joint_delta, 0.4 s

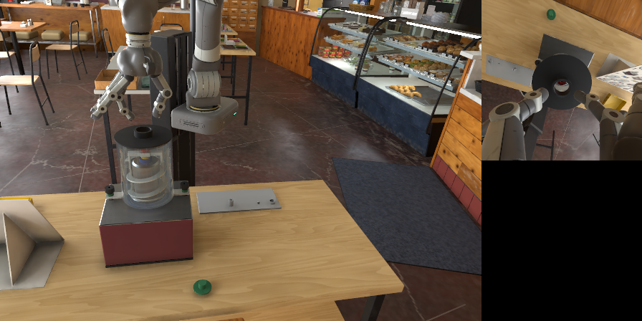R joints 45 17 -45 90 -16 93 11, 130 -514 447, 0 -2 -100, -66 -75 1, 48, tips 0 -37 176, 30 125 157, 0 34 178, -30 119 162. Torso joints 772. Base. Camera 691 -1268 787, -30 83 -47, 93 36 6

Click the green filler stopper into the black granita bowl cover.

R501580540442545488480485t500507500i500501500m500493500r500506495 B500500500
